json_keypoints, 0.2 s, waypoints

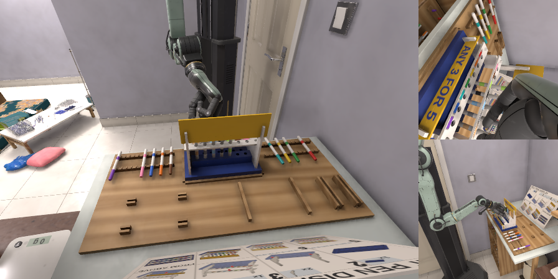R 235 465 149, 66 38 -65, -59 79 -14, 3, tips 20 40 148, 21 73 151, 8 52 90, -13 49 79. Base. Camera 453 913 489, -39 -68 -62, -86 51 -1
{"arm": {"points": [155.7, 419.4, 226.9, 241.8, 455.7, 150.8, 228.0, 474.2, 147.5], "thumb": [19.5, 40.2, 148.4], "index": [21.0, 72.8, 150.7], "middle": [8.1, 52.4, 89.8], "ring": [-13.3, 48.6, 79.3]}, "base": [0.0, 0.0, 0.000]}

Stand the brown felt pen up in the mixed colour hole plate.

{"arm": {"points": [191.0, 407.1, 230.8, 266.2, 443.3, 143.8, 251.1, 460.6, 141.0], "thumb": [19.4, 40.1, 148.4], "index": [21.0, 73.5, 150.7], "middle": [8.1, 51.7, 89.2], "ring": [-13.8, 48.0, 78.9]}}
